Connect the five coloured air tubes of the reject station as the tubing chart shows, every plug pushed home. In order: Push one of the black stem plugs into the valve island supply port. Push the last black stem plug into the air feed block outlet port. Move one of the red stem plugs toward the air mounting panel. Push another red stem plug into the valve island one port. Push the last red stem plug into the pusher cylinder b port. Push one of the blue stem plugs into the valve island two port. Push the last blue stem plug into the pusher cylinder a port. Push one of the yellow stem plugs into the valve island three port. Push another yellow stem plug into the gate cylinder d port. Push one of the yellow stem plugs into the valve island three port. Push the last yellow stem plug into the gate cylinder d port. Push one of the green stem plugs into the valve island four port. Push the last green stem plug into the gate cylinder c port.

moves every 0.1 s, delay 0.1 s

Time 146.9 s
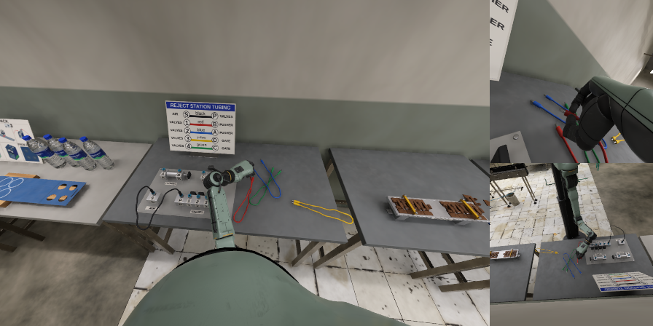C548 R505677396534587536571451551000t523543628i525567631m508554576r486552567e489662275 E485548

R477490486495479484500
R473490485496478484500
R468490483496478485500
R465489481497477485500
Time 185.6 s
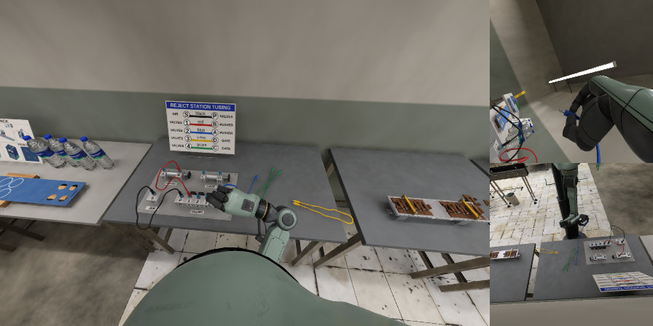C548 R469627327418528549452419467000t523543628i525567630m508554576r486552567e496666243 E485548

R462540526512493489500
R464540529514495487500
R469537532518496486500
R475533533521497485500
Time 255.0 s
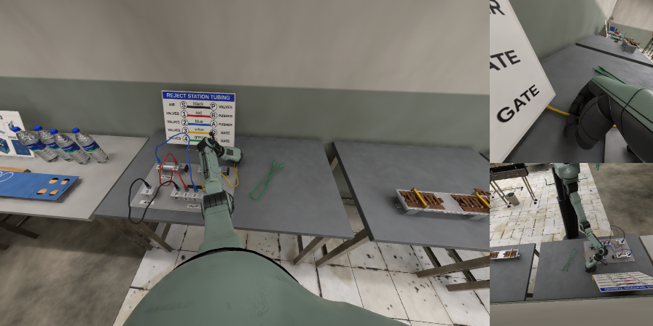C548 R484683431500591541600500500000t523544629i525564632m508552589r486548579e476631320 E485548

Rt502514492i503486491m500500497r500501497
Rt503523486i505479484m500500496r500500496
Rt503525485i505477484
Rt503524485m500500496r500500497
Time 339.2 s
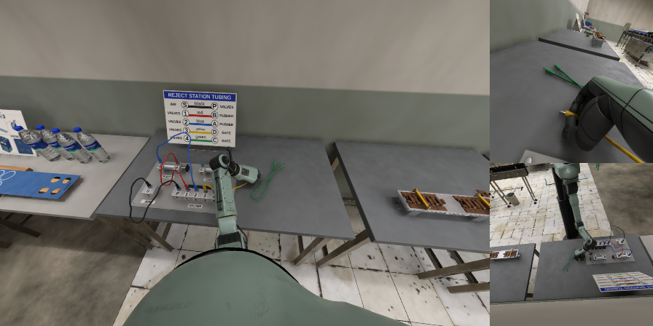C548 R509683394509592538597500478000t523541628i525565629m508552585r487548576e488654293 E485548

R500499500t500510495i502490495m500500496r500501497
R500495500t500512494i502489494m500500496r500501497
R500488500t501511495i502490495r500501497
R500479501500499501500m500500497r500501497
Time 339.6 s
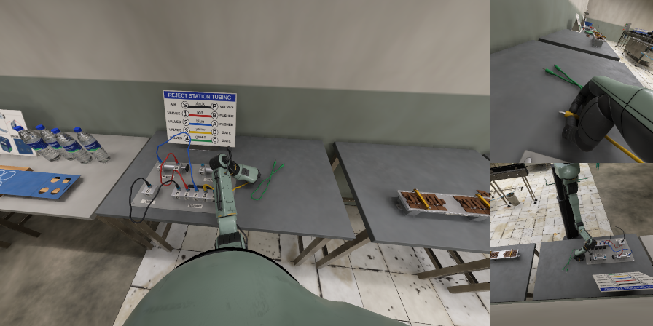C548 R509682394509592538598500478000t523541629i525566630m508552580r487549571e488654293 E485548

R500473501499495501500m500501497r500501497
R501470501499487502500
R502469502499480503500m500501499r500502499
R502471502500476502500
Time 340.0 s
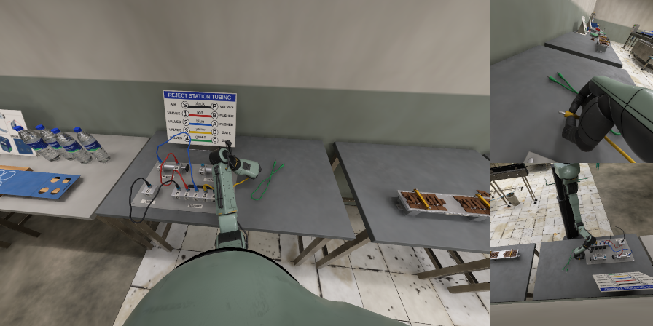C548 R509671394503592538599502488000t523541629i525566630m508553576r487550568e489654294 E485548

R500474502500474500500t501513493i502487492
R498477504498473500500t501516492i503485491
R495478507497473500500t502518490i502483489
R492478509496474499500t503520488i500482488
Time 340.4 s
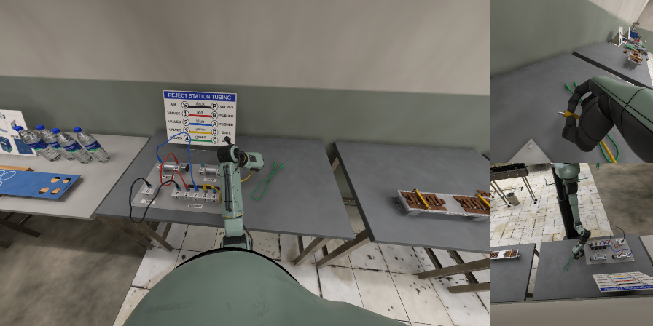C548 R508659396487593534596503527000t522541629i529565630m508554576r487552568e493655293 E485548

R491478511495474499500t503518490i502484489
R490478513494474499500t502517491i503484490m500501499r500500499
R489479513493474499500
R489480511494474498500t503520489i503482488
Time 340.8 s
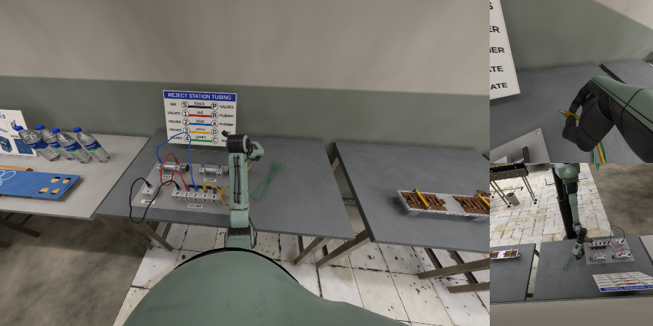C548 R504650400478596519578505563000t523541628i526565630m508554576r487552567e496650301 E485548

R488481509495474497500t503522488i503480486
R487483508496474495500t503523487i504479485
R486486506497475494500
R484489504498475493500
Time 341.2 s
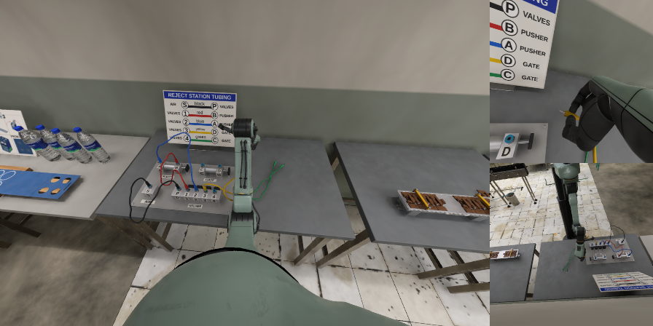C548 R498641403479598502547508588000t523541628i525565630m508555575r487552567e498643311 E485548

R483491504499475492500t503521488i504480486
R483493503499475491500t503517491i504484489m500500499
R482495502500475491500t502513493i503487492m500500498r500501499
R481497502501475491500t501512494i502488493m500500499
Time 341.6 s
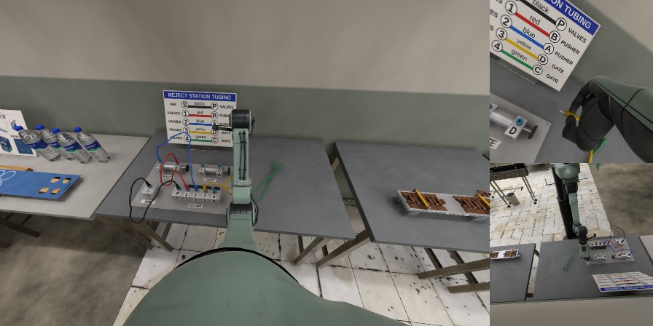C548 R491637405493600494511507599000t523541628i525565630m508555575r487552567e497638316 E485548

R480498503502475490500t501511494i502489493
R480499502502476489500t501514493i503487492m500500501r500499501
R479501502503476489500t502516492i503485490m500500502
R478502502503476489500t501513494i502488493m500500501
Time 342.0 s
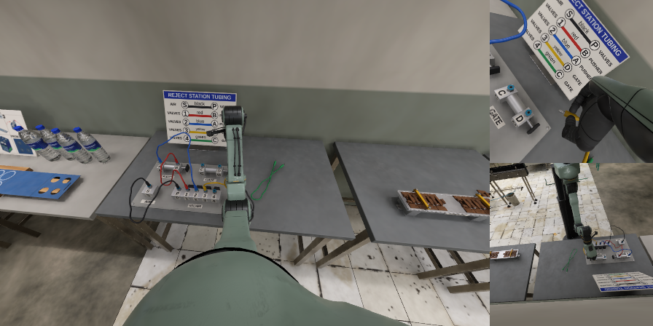C548 R484636406512599496474507596000t523541628i525565630m508555574r487553566e493636318 E485548

R478503501503477489500
R478503501504477489500t501515493i502486491
R478504502504476489500t502518491i502483489
R479505502504476489500t502520489i502481487m500500501
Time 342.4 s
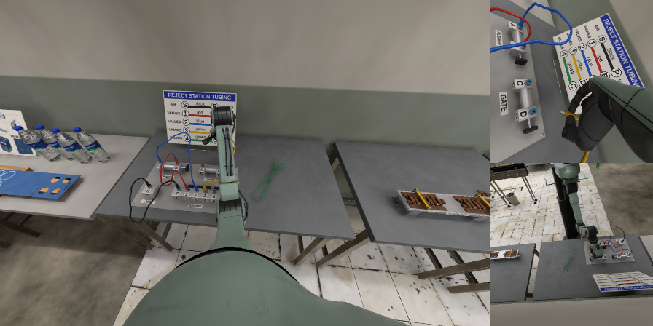C548 R474637407528595509442510581000t523541629i527565630m508555575r487552567e488636317 E485548

R481505501505476490500t503522487i504480485
R481506500505475491500t503523487i505479485
R483508500505475492500
R485509501505475493500
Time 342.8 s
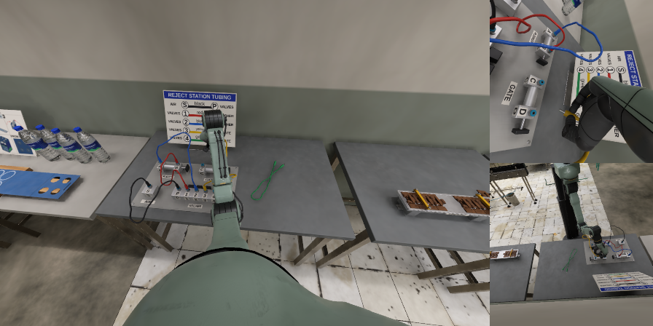C548 R466640409537589528418516555000t524541628i525565630m508555576r487552567e484637316 E485548

R487510500506475494500
R489511499507475496500
R492512498507474498500
R496513497507474501500t502524486i505477484
